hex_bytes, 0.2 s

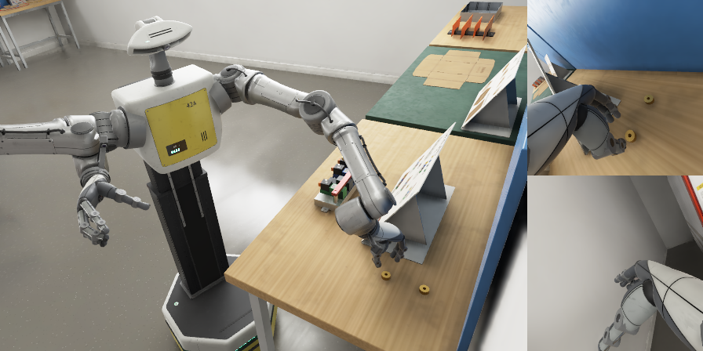R -353 509 618, 84 31 -44, -41 -17 -90, 104, tips 9 -10 133, 25 112 135, 7 113 135, -11 113 131. L 255 858 754, 0 100 0, -90 0 -43, 40, tips 14 -23 134, 26 -79 135, 7 -79 135, -11 -43 71. Base. Camera 935, -6 57 82, 99 11 0

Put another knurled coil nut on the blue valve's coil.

8008008008008008000008008008008008008008008008008008008007FD7FB8108008008009E3800800800800800800800800800800800800800800800
